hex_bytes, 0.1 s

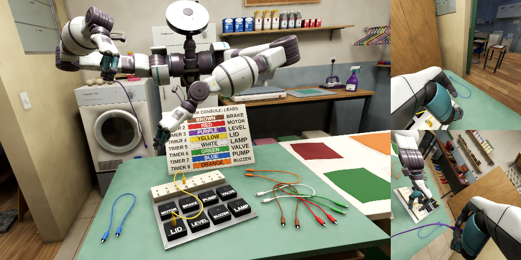R -337 85 807, -24 95 -18, 58 0 -81, 0, tips 24 45 133, 27 72 135, 9 56 79. L -162 341 786, -46 87 19, 38 0 92, 17, tips 22 -32 153, 23 -84 155, 9 -54 93. Base. Camera 536, -2 35 94, 100 7 0

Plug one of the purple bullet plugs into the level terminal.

8177FC849800800800FF68008008008008008008008008007C87F8896800800800DC2800800800800800800800800800800800800
